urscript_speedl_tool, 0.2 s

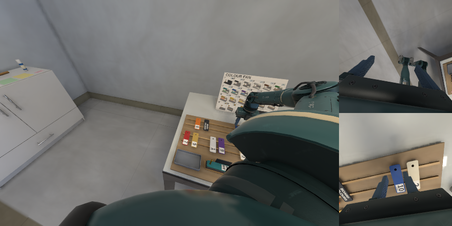R 468 549 510, 1 100 -1, 95 -1 -30, 41. L -493 212 33, 0 100 0, 82 0 57, 110. Base. Head -35 41. Camera 612, 0 66 75, 100 0 0

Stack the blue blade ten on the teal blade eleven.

speedl(in_tool([0.028, 0.001, 0.059, 0.00, 0.00, 0.00]), a=5) # right
rq_move(161) # right
speedl(in_tool([0.000, 0.000, 0.000, 0.00, 0.00, 0.00]), a=5) # left
rq_move(0) # left
set_base([0.000, 0.000, 0.00])
set_head([0.00, 0.00])
